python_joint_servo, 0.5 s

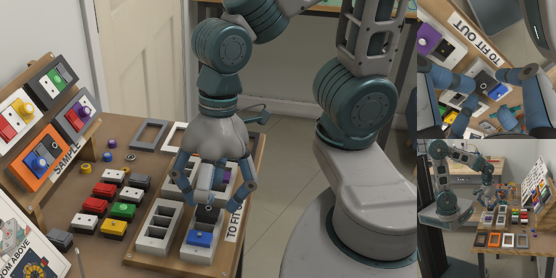R joints 52 -96 -8 134 -16 47 -51, 310 108 935, -6 19 -98, -30 93 20, 48, tips 0 -33 129, 33 0 158, 0 34 127, -32 0 157. Torso joints 553. Base. Camera 37 584 1453, 41 -70 -58, -86 -51 0
arm.servo_j([0.903, -1.674, -0.144, 2.346, -0.276, 0.828, -0.893])
arm.gripper.move(0.048)
arm.move_thumb(0.000, -0.033, 0.129)
arm.move_index(0.033, 0.000, 0.158)
arm.move_middle(0.000, 0.034, 0.127)
arm.move_ring(-0.032, 0.000, 0.157)
torso.move(0.553)
base.move(0.000, 0.000, 0.000)

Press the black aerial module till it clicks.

arm.servo_j([0.770, -1.871, -0.177, 2.375, -0.008, 0.941, -0.769])
arm.move_middle(0.000, 0.033, 0.128)
